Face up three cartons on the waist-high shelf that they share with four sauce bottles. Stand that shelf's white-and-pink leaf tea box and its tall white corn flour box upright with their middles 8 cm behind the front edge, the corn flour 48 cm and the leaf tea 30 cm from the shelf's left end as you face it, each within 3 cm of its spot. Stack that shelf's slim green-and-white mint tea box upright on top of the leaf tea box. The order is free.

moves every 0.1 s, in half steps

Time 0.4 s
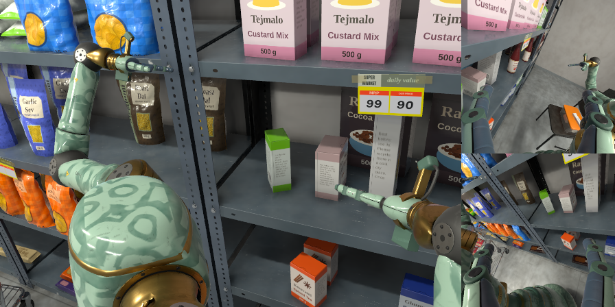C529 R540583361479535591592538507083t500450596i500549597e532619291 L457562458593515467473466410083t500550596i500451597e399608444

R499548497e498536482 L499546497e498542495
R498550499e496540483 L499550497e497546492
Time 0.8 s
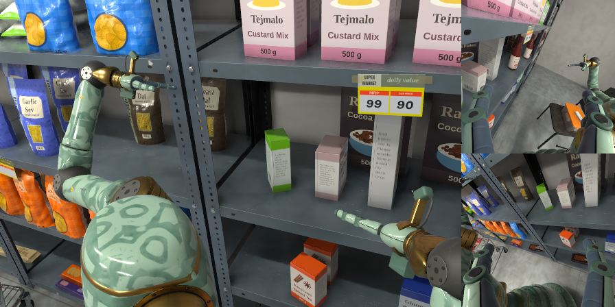C529 R540593361479535591592537507083t500450596i500549597e532627288 L457572458593515467473466410083t500550596i500451597e398617443

R497528497e507528494 L496528499e505532504
Re506514496 L494514498e505520504
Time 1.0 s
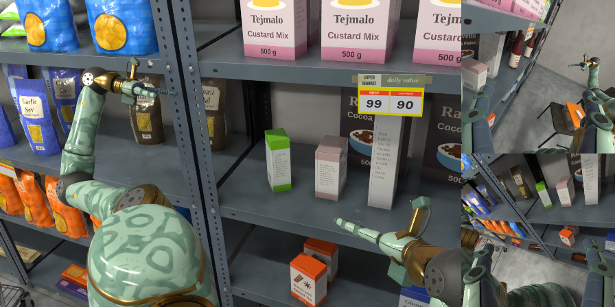C529 R540596361479535591592537507083t500450596i500549597e532630287 L457575458593515467474466410083t500550596i500451597e398621443

hold
R496498499
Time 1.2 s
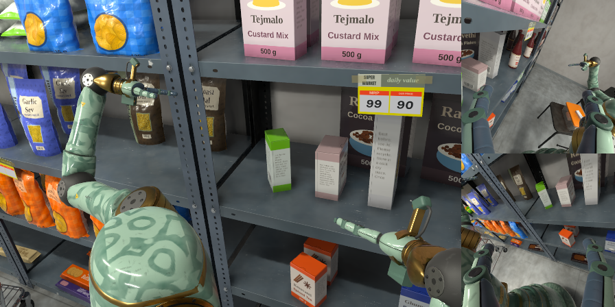C529 R540596361479535591593537507083t500450596i500549597e533630287 L457575458593515467473466410083t500550596i500451597e399622443

hold
hold
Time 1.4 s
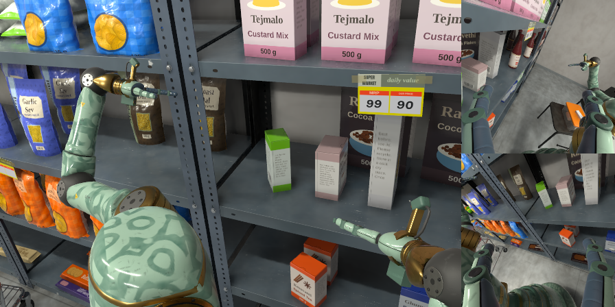C529 R540596361479535591593537507083t500450596i500549597e533630287 L456575458593515467473466410083t500550596i500451597e399622443

L509504499501496503500
L523512501500490504500
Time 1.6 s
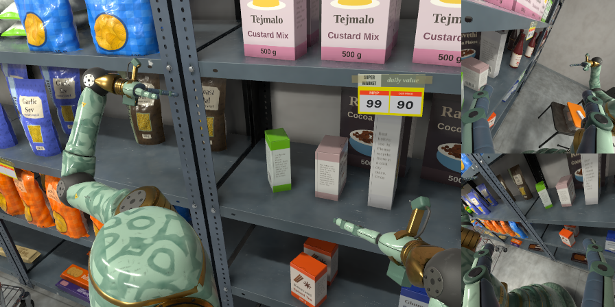C529 R540596361479535591593537507083t500450596i500549597e533630287 L458576458594516469476466409083t500550596i500451597e399622443

L541524505501484509500
L557532508501478513500
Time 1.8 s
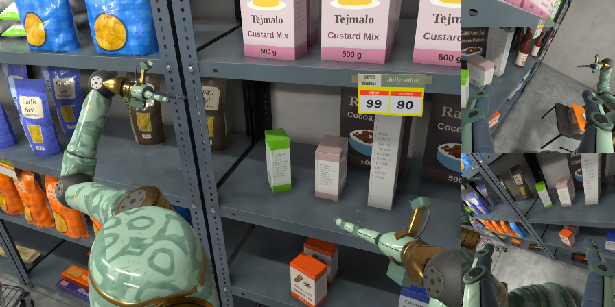C529 R540596361479535591592537507083t500450596i500549597e533631287 L463579459595520475483466408083t500550596i500451597e398622442

L569540510502472518500
L577544511503470519500
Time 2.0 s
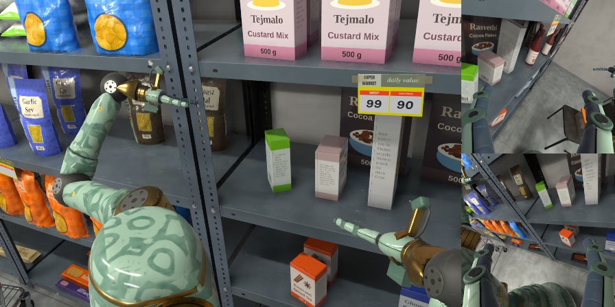C529 R540596361479535591592537507083t500450596i500549597e533631287 L471584460595527486496466406083t500550596i500451597e397620442

L582546511503468520500
L582546511501468520500
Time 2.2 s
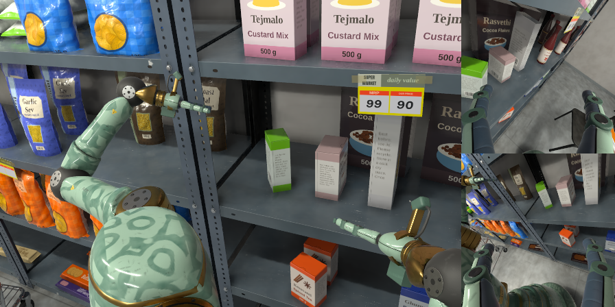C529 R540596361479535591592537507083t500450596i500549597e533631287 L481589462594534497510466406083t500550596i500451597e397616442

L582546511502468518500
L581544513502468518500
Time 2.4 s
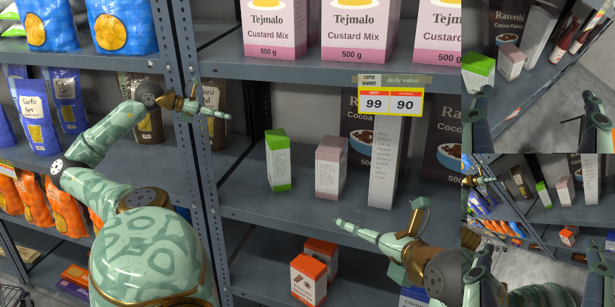C529 R540596361479535591592537507083t500450596i500549597e533631287 L490594464591541508523468408083t500550596i500451597e398611443

L581544513503468519500e542440536
L582546511503468520500e560452550
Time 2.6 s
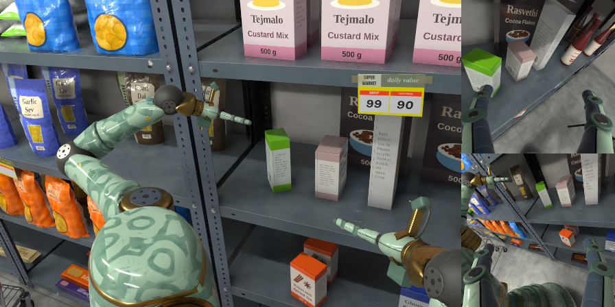C529 R540596361479535591592537507083t500450596i500549597e533630287 L499599465586547519536471411083t500550596i500451597e402604447

L582546511503468520500e581474562
L583546514502468518500
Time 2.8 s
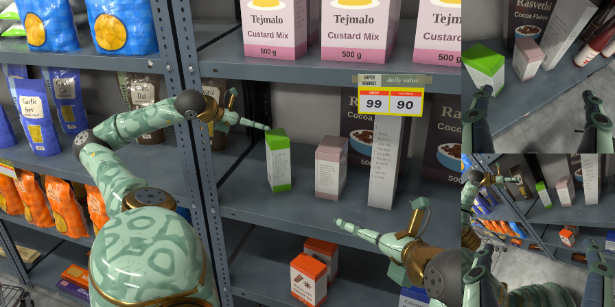C529 R540596361479535591592537507083t500450596i500549597e533631287 L508605467579554529548475416083t500550596i500451597e410601453

L583544514502466518500
L580544515502466518500
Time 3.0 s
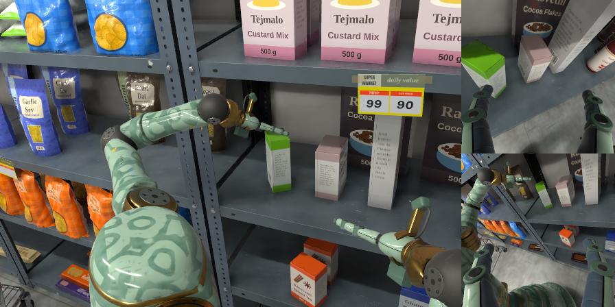C529 R540596361479535591593537507083t500450596i500549597e533631287 L517610469571559538559479422083t500550596i500451597e423604461

L580544515502466518500
L583546514503466519500
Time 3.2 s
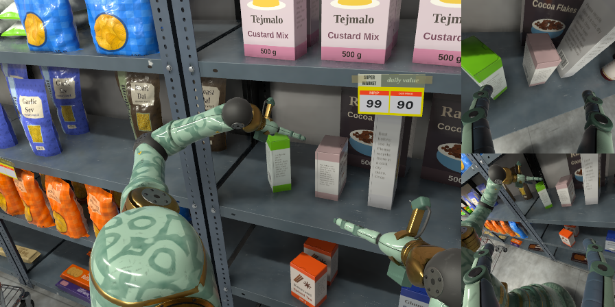C529 R540596361479535591593537507083t500450596i500549597e533631287 L523614470564562545567482428083t500550596i500451597e440613466

L584546512503468520500e647558498
L582544511503468520500
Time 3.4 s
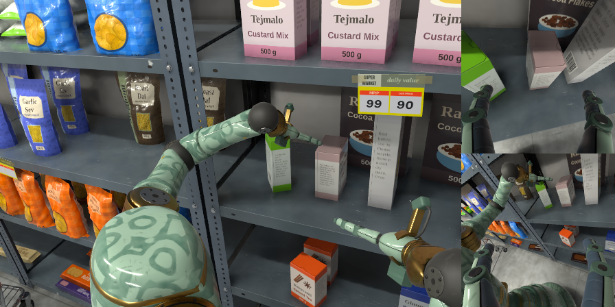C529 R540596361479535591592537507083t500450596i500549597e532630287 L534620472551567554578490439083t500550596i500451597e455620466

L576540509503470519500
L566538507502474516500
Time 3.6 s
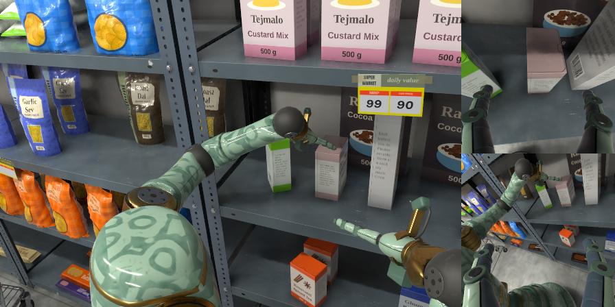C529 R540596361479535591593537507083t500450596i500549597e532630286 L543625473540570560585496448083t500550596i500451597e468622464

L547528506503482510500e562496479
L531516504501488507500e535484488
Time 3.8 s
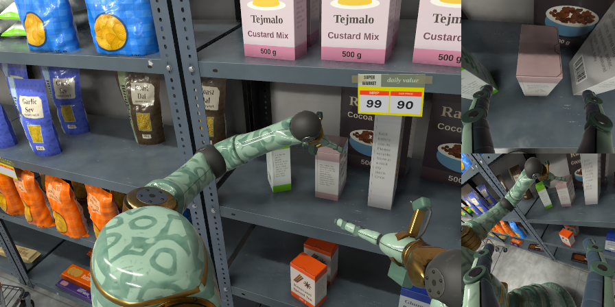C529 R540596361479535591592537507083t500450596i500549597e532630286 L547628474534570562588499453083t500550596i500451597e475622461

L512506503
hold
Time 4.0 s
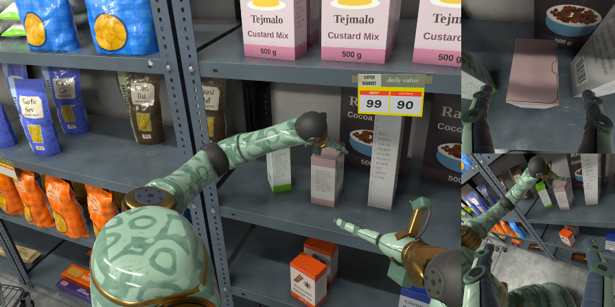C529 R540596361479535591593537507083t500450596i500549597e532630286 L548628474532571563589500454083t500550596i500451597e477621461

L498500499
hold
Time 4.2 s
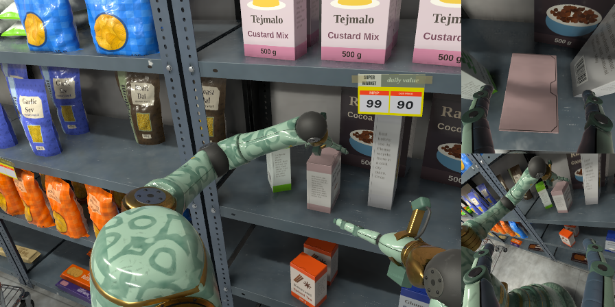C529 R540596361479535591593537507083t500450596i500549597e532630286 L548628475532571563589500454083t500550596i500451597e477621461

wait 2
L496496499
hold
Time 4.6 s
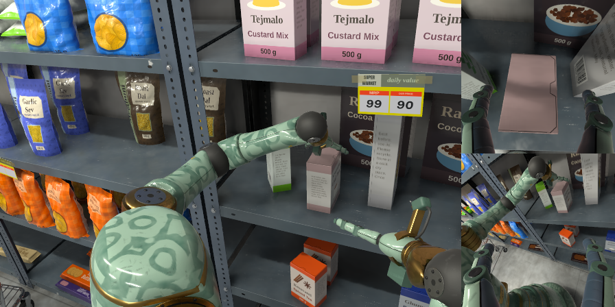C529 R540596361479535591592537507083t500450596i500549597e532630286 L548628474532571563589500454083t500550596i500451597e477621461

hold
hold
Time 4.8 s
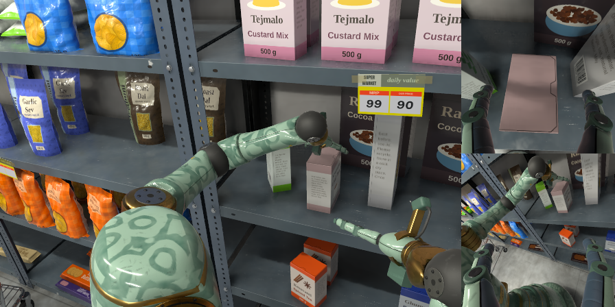C529 R540596361479535591592537507083t500450596i500549597e532630286 L548628474532571563589500454083t500550596i500451597e477621461

L495508502
L491520507
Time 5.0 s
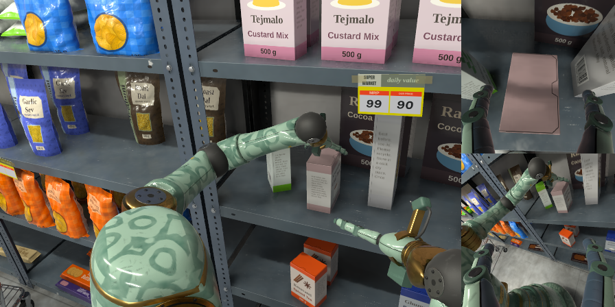C529 R540596361479535591592537507083t500450596i500549597e532630286 L548629475532571563589500454083t500550596i500451597e476621461

L491534512
L497542514500502500500t500496500i500504500
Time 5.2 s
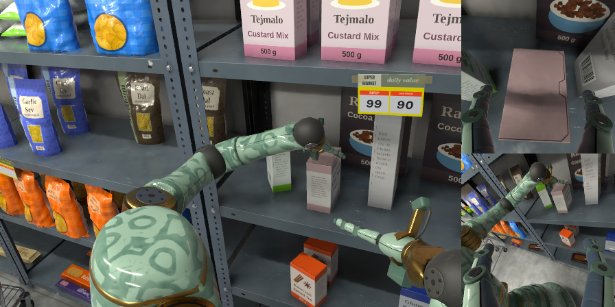C529 R540596361479535591592537507083t500450596i500549597e532630286 L547632476532571563589500454083t500550596i500451597e475622461

L499536513t500495502i500508503
L501526509t500482504i500528504
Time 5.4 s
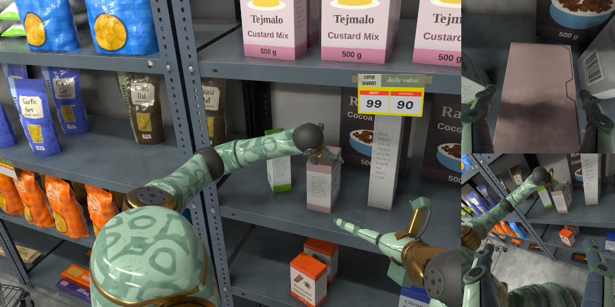C529 R540596361479535591592537507083t500450596i500549597e532630286 L547637477533571562588500453081t500546597i500454597e473624462

L500514504t500497501i500505501
Lt500487501i500520500
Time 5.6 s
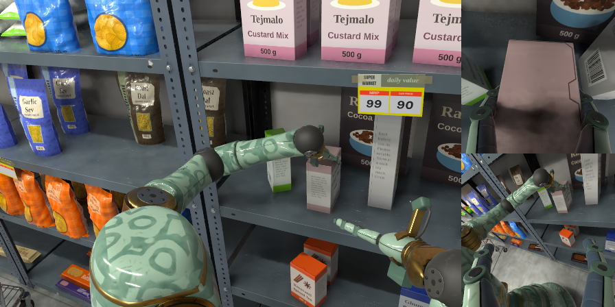C529 R540596361479535591592537507083t500450596i500549597e532630286 L548639478533571562589500454066t500541599i500464600e473624461

Lt500479500i500532496
Lt500474499i500537493
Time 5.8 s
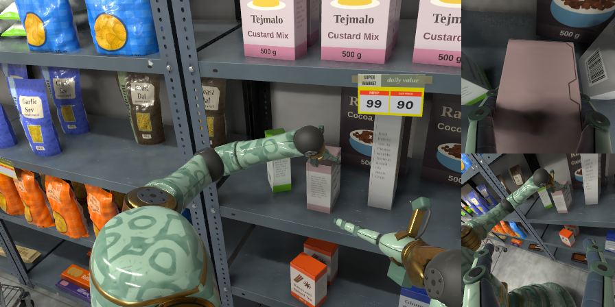C529 R540596361479535591592537507083t500450596i500549597e532630286 L548639478532571562589500454060t500536599i500466600e473624461

Lt500469496i500548485
Lt500469495i500550482
Lt500466490i500551476
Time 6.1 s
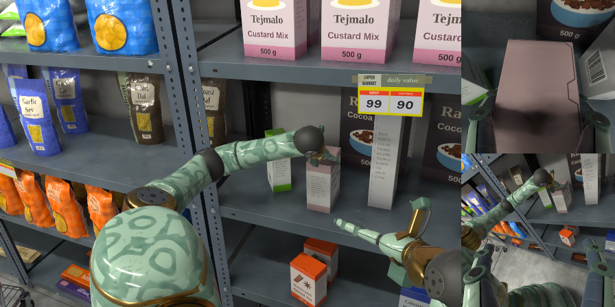C529 R540596361479535591592537507083t500450596i500549597e532630286 L548639478532571563589500454058t500535599i500466600e473624461

hold
hold
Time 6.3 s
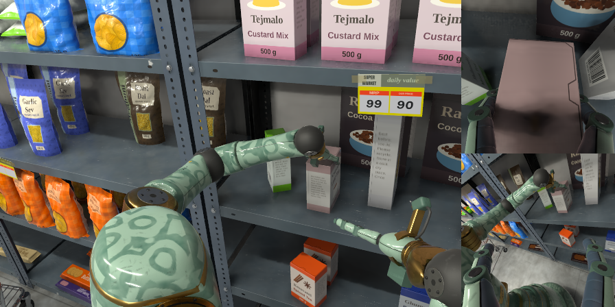C529 R540596361479535591592537507083t500450596i500549597e532630286 L548639478532571563589501454058t500535598i500467599e473624461

Li500550477
hold
hold
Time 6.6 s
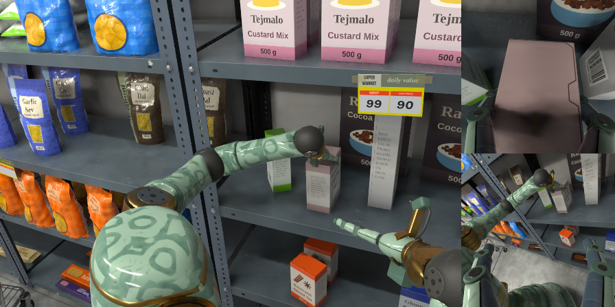C529 R540596361479535591592537507083t500450596i500549597e532630286 L548639478532571563589501454057t500535597i500466599e473624461

L496484499
L495472496501502498500
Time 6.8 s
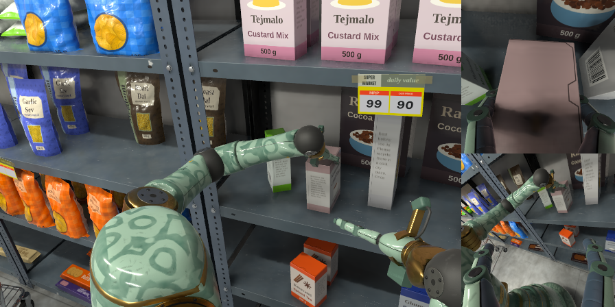C529 R540596361479535591592537507083t500450596i500549597e532630286 L548638478532571562589501453058t500535597i500466599e473624461

L491474490501506498500
L485484483500512500500
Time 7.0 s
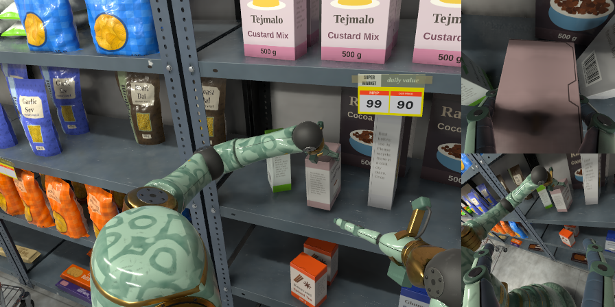C529 R540596361479535591592537507083t500450596i500549597e532630286 L547635477534571562588500452057t500535597i500466599e473623462

L478494474500518500500
L474500468500522500500
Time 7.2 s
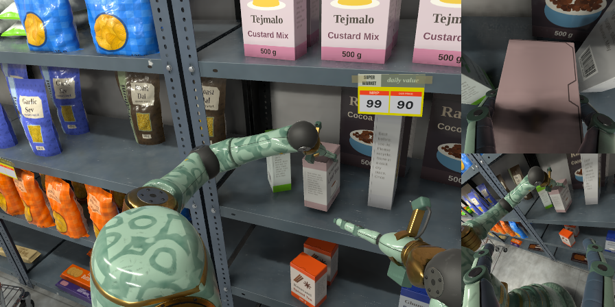C529 R540596361479535591592537507083t500450596i500549597e532630286 L546635476537571560585500448057t500535597i500466599e470623463

L476502473500520500500
L484500481500514500500
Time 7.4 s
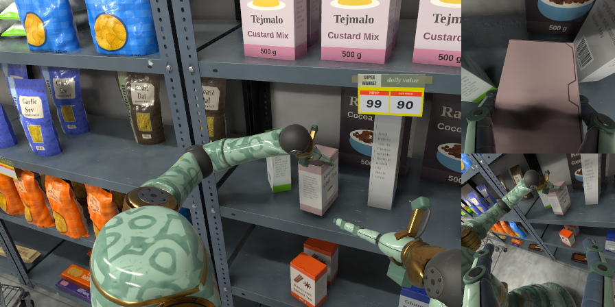C529 R540596361479535591593537507083t500450596i500549597e532630286 L543635472542571557580500440057t500535597i500466599e466623464

hold
L497496497500502500500
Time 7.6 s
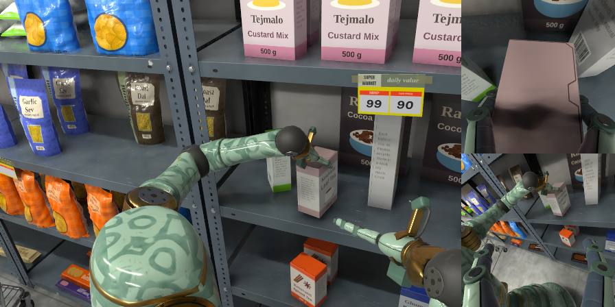C529 R540596361479535591592537507083t500450596i500549597e532630286 L542636471544571555578500438057t500535597i500466599e465623464

hold
hold
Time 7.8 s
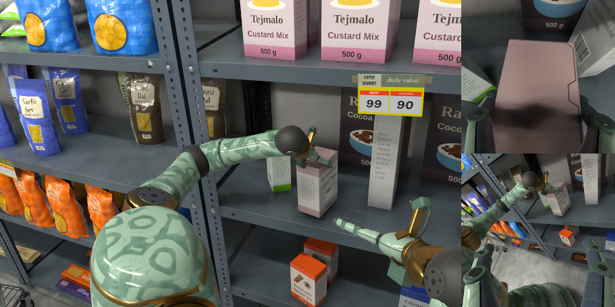C529 R540596361479535591592537507083t500450596i500549597e532630286 L542635471544571555578500437057t500535597i500466599e465623464

L496504499
L498512499
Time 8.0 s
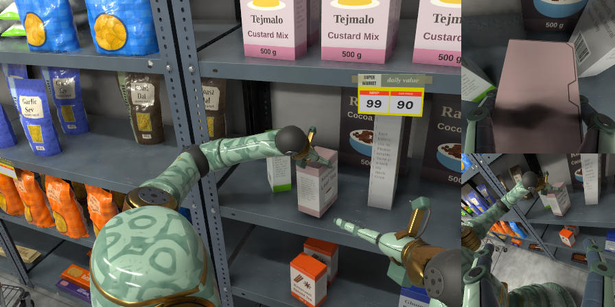C529 R540596361479535591592537507083t500450596i500549597e532630286 L542636471544571555578500437057t500535597i500466599e465623464

L497516501
L497514501
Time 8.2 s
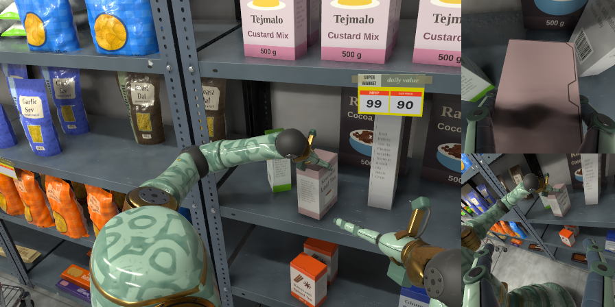C529 R540596361479535591592537507083t500450596i500549597e532630286 L542637471544571555578500437057t500535597i500466599e464624464

L498506499
hold
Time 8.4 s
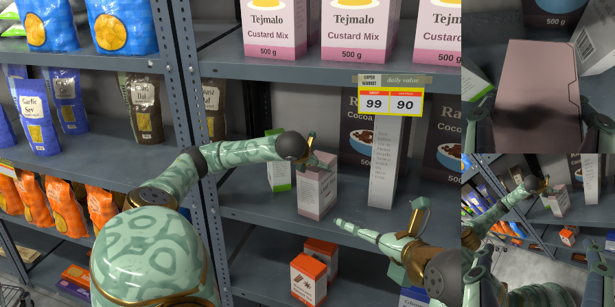C529 R540596361479535591592537507083t500450596i500549597e532630286 L542639471544571555578500437058t500535597i500466599e464624464

L498500499
hold
L498502499t500473496i500541487
Lt500491500i500515499
Lt500501500i500499500
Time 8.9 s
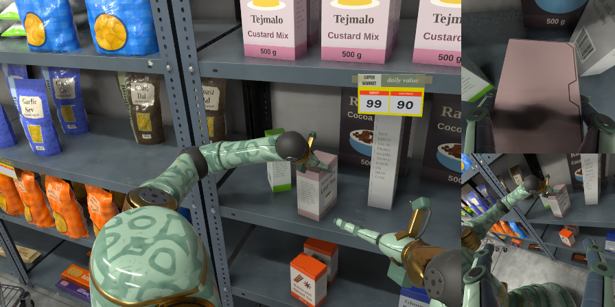C529 R540596361479535591592537507083t500450596i500549597e532630286 L542639471544571555578501437059t500535597i500466599e464624464

Lt500503500i500497501
Lt500504500i500496501
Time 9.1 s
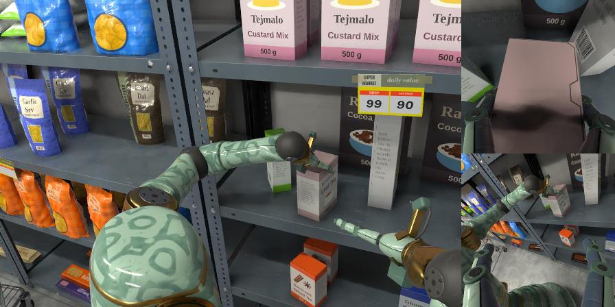C529 R540596361479535591592537507083t500450596i500549597e532630286 L542639471544571555578501437064t500538597i500464599e464624464

Lt500513499i500490500
Lt500513499i500490499
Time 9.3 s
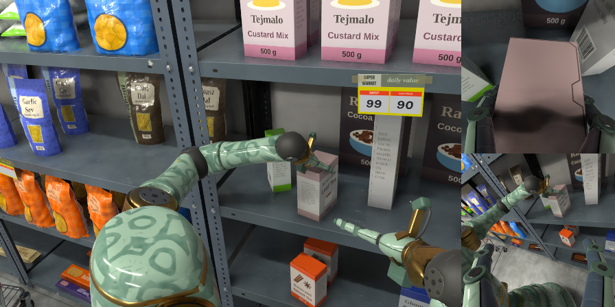C529 R540596361479535591592537507083t500450596i500549597e532630286 L542639471544571555578501437072t500543597i500460599e464624464

Lt500509499i500492498
Lt500502500i500495498
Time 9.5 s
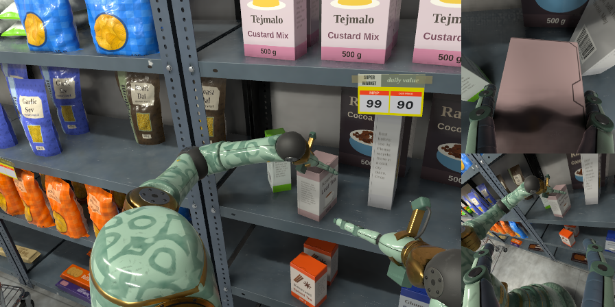C529 R540596361479535591592537507083t500450596i500549597e532630286 L542639471544571555578500437083t500552595i500453598e464624464

L498498499t500498501i500496498
Lt500497501i500498499
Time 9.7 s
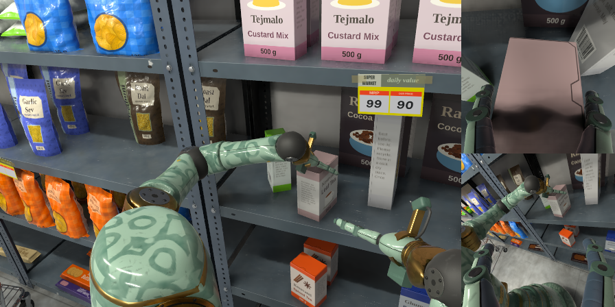C529 R540596361479535591592537507083t500450596i500549597e532630286 L542639471544571555578500437083t500552596i500451597e464624464

hold
Lt500498500i500501500
Lt500498500
hold
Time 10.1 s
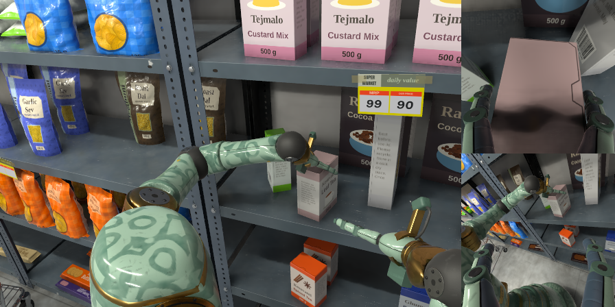C529 R540596361479535591592537507083t500450596i500549597e532630286 L542639471544571555578500437083t500550596i500450597e464624464

L496496499
L492488493t500501500
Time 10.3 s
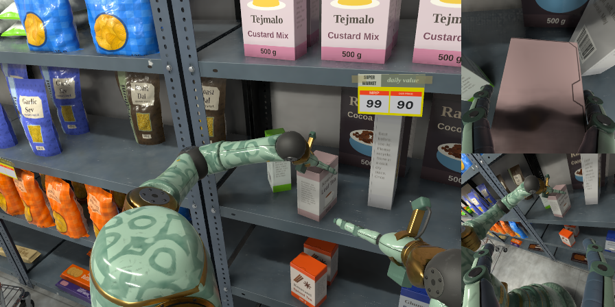C529 R540596361479535591592537507083t500450596i500549597e532630286 L542639471544571555578500437083t500548596i500451597e464624464

L487478484
L477466471
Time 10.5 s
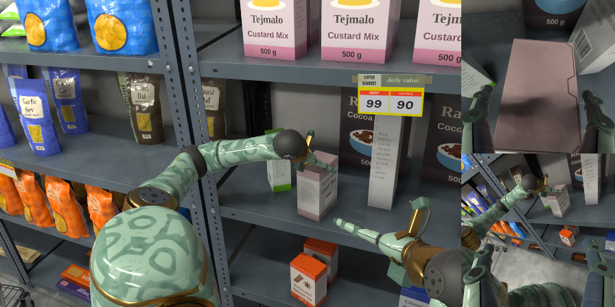C529 R540596361479535591592537507083t500450596i500549597e532630286 L540636469544571555578500437083t500549596i500451597e464623465

L471456465
L473456470503498497500
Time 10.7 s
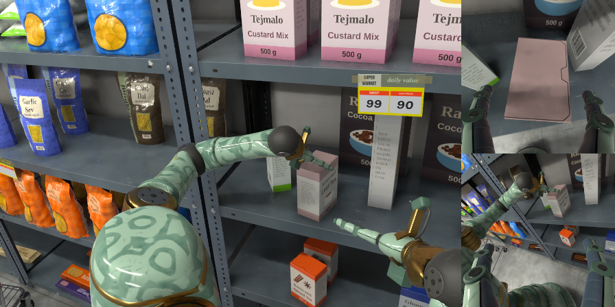C529 R540596361479535591592537507083t500450596i500549597e532630286 L537631466544570556578500437083t500550596i500451597e463622465

L479462483506494496500
L487474499510490496500
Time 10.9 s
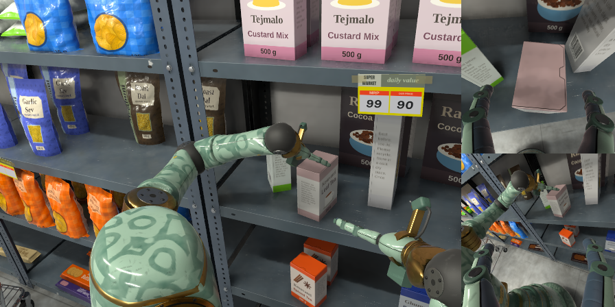C529 R540596361479535591592537507083t500450596i500549597e532630286 L535628464544568559580501440083t500550596i500451597e463621465

L496482516516486493500
L498490527521482491500
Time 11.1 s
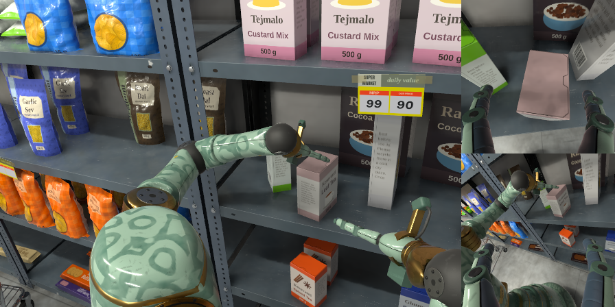C529 R540596361479535591592537507083t500450596i500549597e532630286 L535627466543564563582502443083t500550596i500451597e464620465

L493492534525478491500
L488494536526478489500
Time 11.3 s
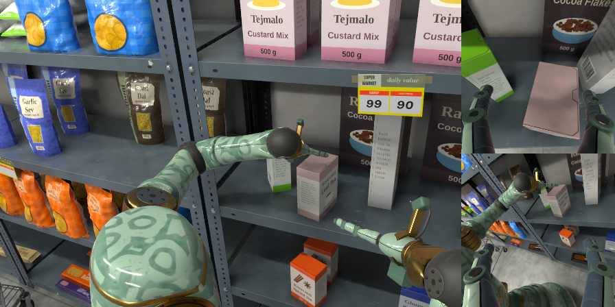C529 R540596361479535591592537507083t500450596i500549597e532630286 L535626470539557572587504450083t500550596i500451597e464621465

L483494536526478489500
L477496536526478489500
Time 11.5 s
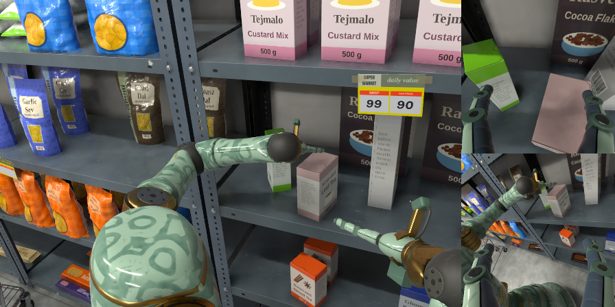C529 R540596361479535591592537507083t500450596i500549597e532630286 L533625475534546582591504460083t500550596i500451597e463621465

L473496536524478488500
L470496533523480490500e480470507
